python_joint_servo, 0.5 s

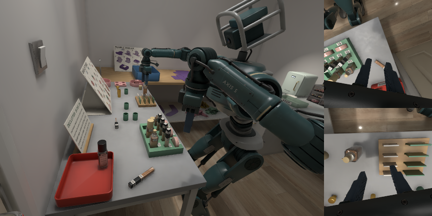R joints 107 64 -108 84 98 -88 -9, 488 -425 933, 0 0 -100, -45 89 0, 50. L joints 104 81 -76 127 109 -110 29, 310 330 1035, 0 -1 -100, 35 94 0, 28. Torso joints 336. Base. Camera 441 777 1305, -8 -90 -43, -99 4 11
right.servo_j([1.861, 1.122, -1.882, 1.461, 1.703, -1.537, -0.148])
right.gripper.move(0.050)
left.servo_j([1.816, 1.412, -1.333, 2.214, 1.908, -1.921, 0.514])
left.gripper.move(0.028)
torso.move(0.336)
base.move(0.000, 0.000, 0.000)

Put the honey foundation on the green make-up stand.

right.servo_j([1.838, 1.180, -1.879, 1.300, 1.681, -1.545, -0.075])
